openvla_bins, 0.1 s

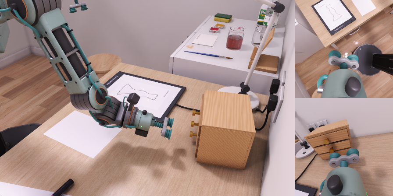R 68 87 721, 96 27 -3, -19 57 -80, 40. L -294 -376 1097, 25 96 12, -95 27 -16, 40. Camera 566, 0 -82 -57

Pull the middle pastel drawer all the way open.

131 132 129 127 133 125 255 128 128 128 128 128 128 255
